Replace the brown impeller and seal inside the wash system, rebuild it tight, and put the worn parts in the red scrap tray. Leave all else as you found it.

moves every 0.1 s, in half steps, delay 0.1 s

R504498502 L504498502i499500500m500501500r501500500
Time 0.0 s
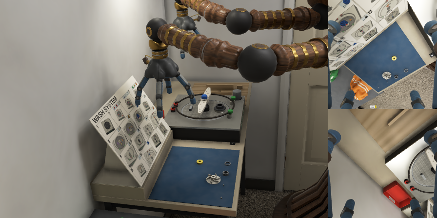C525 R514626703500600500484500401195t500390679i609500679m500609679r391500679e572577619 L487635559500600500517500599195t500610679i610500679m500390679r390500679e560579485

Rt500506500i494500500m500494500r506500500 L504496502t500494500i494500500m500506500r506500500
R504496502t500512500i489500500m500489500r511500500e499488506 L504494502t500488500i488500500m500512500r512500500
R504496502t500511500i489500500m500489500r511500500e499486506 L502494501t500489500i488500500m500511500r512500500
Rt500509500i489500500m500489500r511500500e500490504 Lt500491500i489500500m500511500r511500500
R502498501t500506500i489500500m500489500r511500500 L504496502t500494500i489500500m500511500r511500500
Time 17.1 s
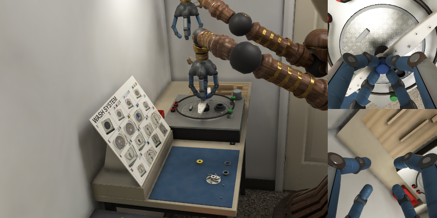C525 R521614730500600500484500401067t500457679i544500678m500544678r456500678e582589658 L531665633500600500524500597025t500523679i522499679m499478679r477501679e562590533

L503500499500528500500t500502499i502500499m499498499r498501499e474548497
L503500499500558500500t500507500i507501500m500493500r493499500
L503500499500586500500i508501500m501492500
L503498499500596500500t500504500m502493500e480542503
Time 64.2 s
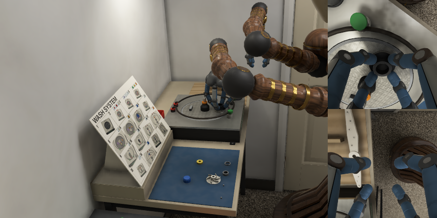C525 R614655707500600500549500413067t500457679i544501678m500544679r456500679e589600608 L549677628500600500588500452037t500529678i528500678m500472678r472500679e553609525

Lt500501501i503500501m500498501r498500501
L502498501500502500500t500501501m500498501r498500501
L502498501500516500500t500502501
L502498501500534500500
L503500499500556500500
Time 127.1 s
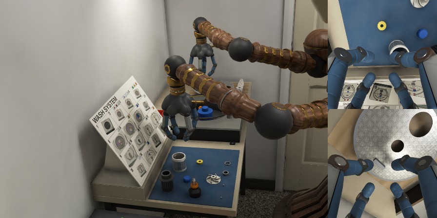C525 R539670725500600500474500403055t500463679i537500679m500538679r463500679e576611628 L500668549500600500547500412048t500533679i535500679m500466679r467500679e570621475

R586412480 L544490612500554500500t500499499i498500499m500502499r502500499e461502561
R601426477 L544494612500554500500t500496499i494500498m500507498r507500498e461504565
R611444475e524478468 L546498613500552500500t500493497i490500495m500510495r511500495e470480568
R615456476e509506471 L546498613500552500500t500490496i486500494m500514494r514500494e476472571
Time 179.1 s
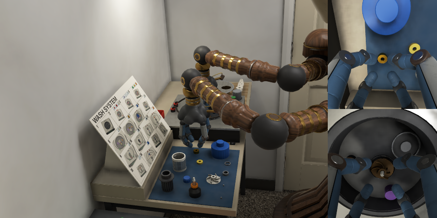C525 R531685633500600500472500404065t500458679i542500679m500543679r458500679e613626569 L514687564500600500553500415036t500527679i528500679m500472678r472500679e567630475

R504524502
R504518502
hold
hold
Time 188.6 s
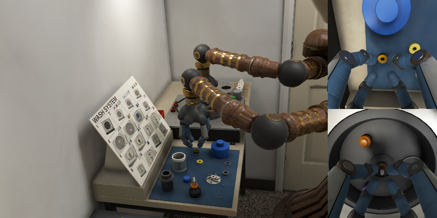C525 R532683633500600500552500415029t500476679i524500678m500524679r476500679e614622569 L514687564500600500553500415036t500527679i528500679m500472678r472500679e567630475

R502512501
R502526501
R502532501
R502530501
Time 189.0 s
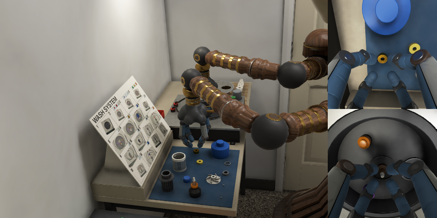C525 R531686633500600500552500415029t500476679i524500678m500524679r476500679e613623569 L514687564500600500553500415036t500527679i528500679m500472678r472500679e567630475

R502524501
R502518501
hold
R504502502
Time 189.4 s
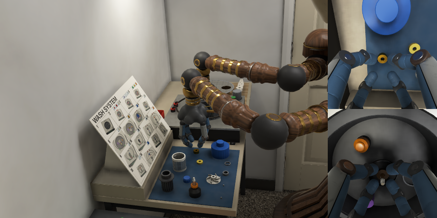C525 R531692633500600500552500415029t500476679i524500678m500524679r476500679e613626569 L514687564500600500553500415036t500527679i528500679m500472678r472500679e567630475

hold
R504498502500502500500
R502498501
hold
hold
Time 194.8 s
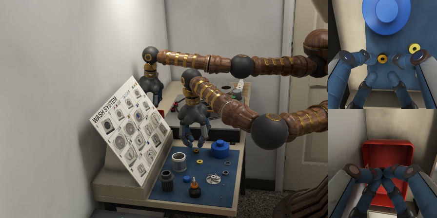C525 R462681641486599503550510414006t500487676i515501677m498513677r487498677e574627618 L514687564500600500553500415036t500527679i528500679m500472678r472500679e567630475

R502538501500502500500
R503536504
R504530502
R504526502
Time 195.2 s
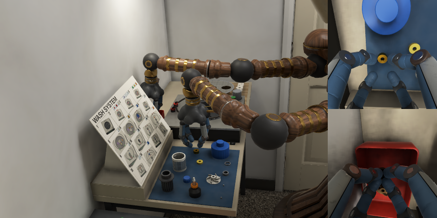C525 R462690641486599503548510413006t500487676i515501677m498513677r487498677e574631616 L514687564500600500553500415036t500527679i528500679m500472678r472500679e567630475

R504520500
R504514502
R502506501
R504500502500502500500
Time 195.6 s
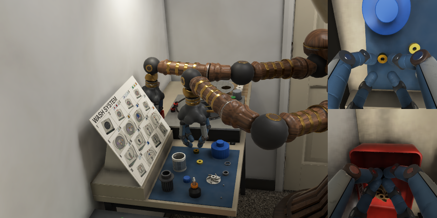C525 R462694641486599504549510413006t500487676i515501677m498513677r487498677e574634615 L514687564500600500553500415036t500527679i528500679m500472678r472500679e567630475

hold
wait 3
Rt500513491i475499483m502477484r524502483
Rt500503497i489499492m502491493r510502492
Rt500491502i505499499m502507500r493502500
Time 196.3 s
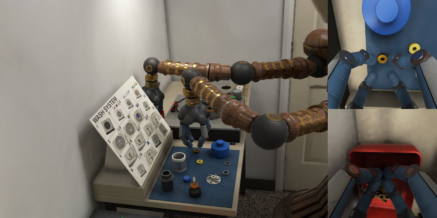C525 R462694641486599504548510413006t500487676i515501677m498513677r487498677e574634615 L514687564500600500553500415036t500527679i528500679m500472678r472500679e567630475

Rt500487503i511499501m502513502r487502502
Rt500486504i513500503m501516504r486502503
Rt500493502i509500503m500510503r491501503
Rt500499500i503500501m500503501r497500501
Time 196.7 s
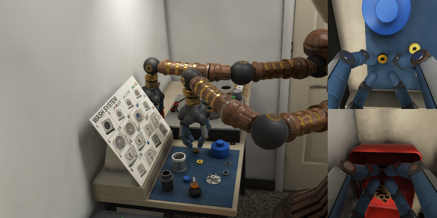C525 R462694641486599504548510413028t500475678i524500678m500523678r477500678e574634615 L514687564500600500553500415036t500527679i528500679m500472678r472500679e567630475

Rt500501500
hold
hold
R504476502 L504490484500488500500i499500500r501500499
R505450503 L505482464499476502500t500495498i493500497m500507498r508500497
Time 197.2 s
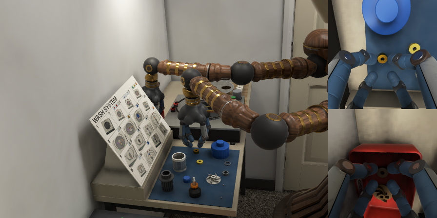C525 R462694641486599504548510413033t500474679i527500679m500526679r473500679e574634615 L514687564500600500553500415036t500527679i528500679m500472678r472500679e567630475

R510428510 L508478447499466502500t500498500i498500500m500501500r503500500
R519422524 L508478438500460500500t500497499i495500498m500504498r504500498
R537430554499500497500 L507488440500460500500t500492496i488500494m500512494r512500494e532490465
R554446581498500495500 L505502448498464499500t500499500i499500500m500501500r502500500e530492469
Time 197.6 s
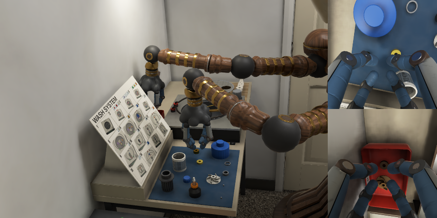C525 R465679645486599504548510413033t500474679i527500679m500526679r473500679e575627616 L515683552499600500575501433028t500524678i523500677m500476677r477500677e573628468

R561460594498500495500 L505516466498476499500t500495498i494500497m500507497r507500497
R564468596498500495500 L502522483500488500500t500505503i508500504m500493504r492500504
R566474597500500496500 L503514495r493500503
R566476597501500494500 L503504499
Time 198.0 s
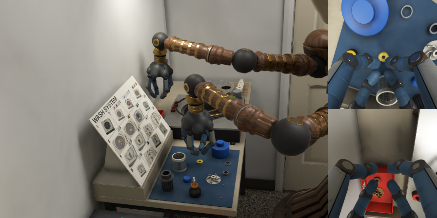C525 R476671662488599502548508413033t500474679i527500679m500526679r473500679e577620616 L516686545500600500584500445019t500520676i518500675m500481675r482500675e578628462

R566476597499500493500 Lt500502501i503500502
R566478601499500493500 Lm500499501
R567478599
R565478599500500496500
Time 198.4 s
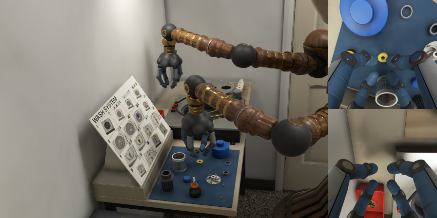C525 R492665686492600501549505413033t500474679i527500679m500526679r473500679e577615620 L516687545500600500584500446030t500525679i525500679m500475679r475500678e578628462

R564478596499500493500
R565478599
R565478599500500496500
R566478597498500495500
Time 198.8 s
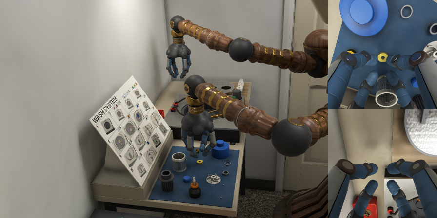C525 R506661707495600501549503413033t500474679i527500679m500526679r473500679e576611628 L516687545500600500584500446031t500525679i525500679m500475679r475500679e579628462

R563480590498500495500
R558480586500500496500
R546484570500502496500
R536488551
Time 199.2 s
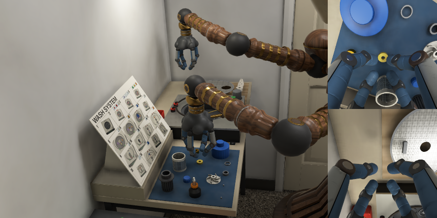C525 R517657725498600500549501413033t500474679i527500679m500526679r473500679e574607639 L516687545500600500584500446031t500525679i525500679m500475679r475500679e579628462

R520494527501500498500
R509496509
hold
hold
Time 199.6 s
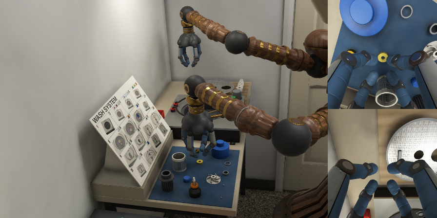C525 R522655732500600500549500413033t500474679i527500679m500526679r473500679e574606644 L516687545500600500584500446031t500525679i525500679m500475679r475500679e579628462

hold
hold
L504512502
R502500501 L504528500
L503532499
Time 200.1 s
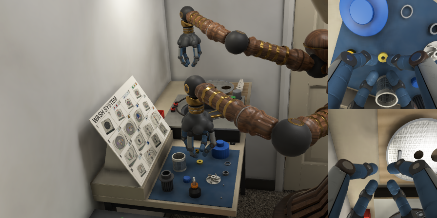C525 R522655732500600500549500413033t500474679i527500679m500526679r473500679e574606644 L516688545500600500584500446031t500525679i525500679m500475679r475500679e578629462

L504530500
L504524502
L504518502
hold
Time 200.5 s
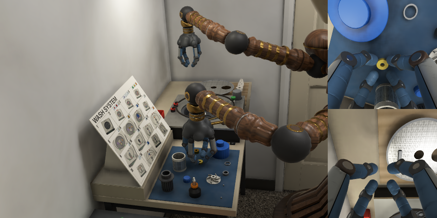C525 R522655732500600500549500413033t500474679i527500679m500526679r473500679e574606644 L516695545500600500584500446031t500525679i525500679m500475679r475500679e578633461

hold
L502498501
hold
Lt500497500i497500500m500503500r502500500
Lt500495500i494500500m500505500r504500500
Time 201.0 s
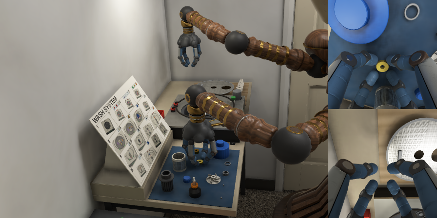C525 R522655732500600500549500413033t500474679i527500679m500526679r473500679e574606644 L516697545500600500584500446031t500525679i525500679m500475679r475500679e578634461

Lt500495500m500505500
Lt500495500i494500500m500506500r505500500
Lt500495500i494500500m500506500r505500500
Lt500500499i497500499m500501499r505500500
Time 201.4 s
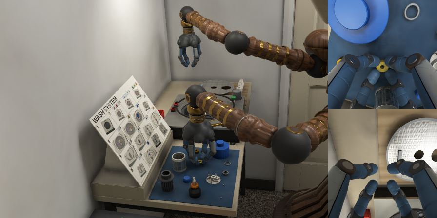C525 R522655732500600500549500413033t500474679i527500679m500526679r473500679e574606644 L516697545500600500584500446020t500519679i519500680m500480680r479500679e578634461

Lt500495497i492500495m500508495r507500496
Lt500494496i491500494m500509494r507500495
Li492500496
Li494500497m500505498
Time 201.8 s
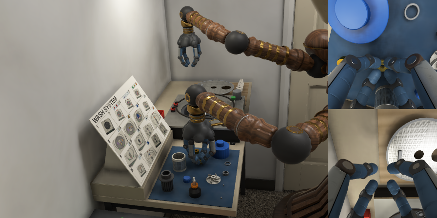C525 R522655732500600500549500413033t500474679i527500679m500526679r473500679e574606644 L516696545500600500584500446015t500517678i516500678m500483678r482500678e578634461

Li495500498m500505498r504500498
Lt500498499i494500497m500506497r505500497
Lt500498499i493500496m500507497r506499497
Lt500497499i492500496m501508496r507499496
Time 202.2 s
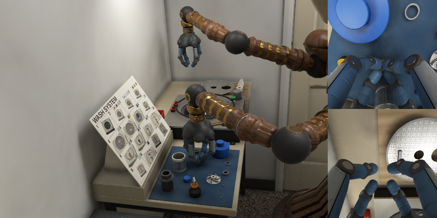C525 R522655732500600500549500413033t500474679i527500679m500526679r473500679e574606644 L516696545500600500584501446008t500513676i514500677m499485677r484501677e578634461

Li491500495m501509495r509499495
Lt500496498i490500494m501510494r510499495
Lt500495497i489500493m501511493r511499494
Lt500494497i488500493m501512493r512499494
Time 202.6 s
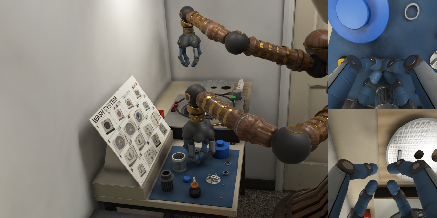C525 R522655732500600500549500413033t500474679i527500679m500526679r473500679e574606644 L516696545500600500584501446008t500513676i514500677m499486677r484501677e578634461

Lt500494496i486500492m501513492r513499492
Lt500493496m501514492r514499492
Lt500492495i484500490m501515491r515499491
Li484501490m502516490r516498490
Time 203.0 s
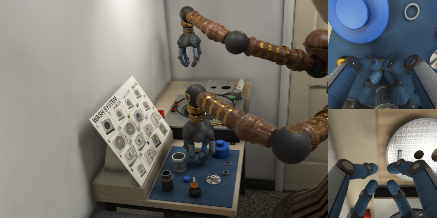C525 R522655732500600500549500413033t500474679i527500679m500526679r473500679e574606644 L516696545500600500584500446007t500513676i513499677m498486676r484502676e578634461

Lt500491495i483501489m502517490r517498490
R504496502 L504498502t500490494i482501488m502518489r518498489e494496508
R506478510e496502516 L504480502i480501487m502519488r519498488e496484507
R507458520 L503454504t500489493m502520487r520498488e493476512
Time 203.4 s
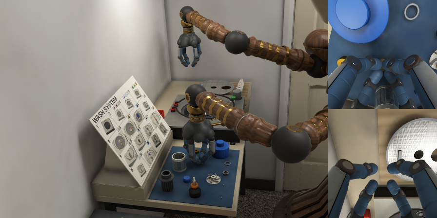C525 R522655732500600500549500413033t500474679i527500679m500526679r473500679e574606644 L516696545500600500584500446007t500513676i513499677m498486676r484502676e578633461

R510438528 L504426514t500488492i478501485m502521486r521498486e490466519
R512422533 L507408529t500487492m502522485r522498486e484456530
R514412537 L513406557t500486491i476501484m502523484r523498485e474450545
R514414537 L517414582i476501483m502524484r524498484e461450563
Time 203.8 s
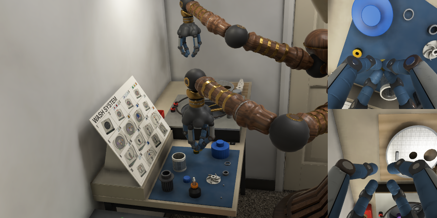C525 R523640738500600500549500413033t500474679i527500679m500526679r473500679e575601652 L517679549499600500584501446007t500513676i513499677m498487676r484502677e578625464

R511428531 L519436603t500485490i475501482m502525483r525498483e455454576
R507446524 L522458616e450466584
R504472514 L523476621e447480590
R503492504 L524488624e450484593
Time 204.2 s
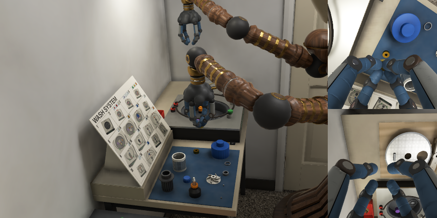C525 R525626743500600500549500413033t500474679i527500679m500526679r473500679e579594663 L520668569500600500584500446006t500513676i513500677m498487676r484503677e569615478

L524496624e452490597
L524498624e457492602
L524502624e460498604
R504498500 L525506622e466500606
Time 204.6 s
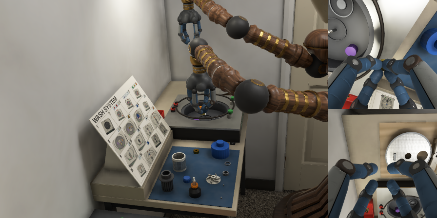C525 R525625744500600500549500413033t500474679i527500679m500526679r473500679e579594664 L525666600500600499584500446006t500513676i513500677m498487676r484503677e559611500

L524514620e471504605
L522524612e474514599
L519536592e479522582
L514546567e484526559
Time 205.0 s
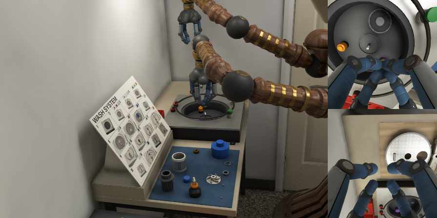C525 R525625744500600500549500413033t500474679i527500679m500526679r473500679e579594663 L530671626500600499584499446006t500513676i513500677m498487676r484503677e553611523

L509548539
L506542514
L502524501
hold
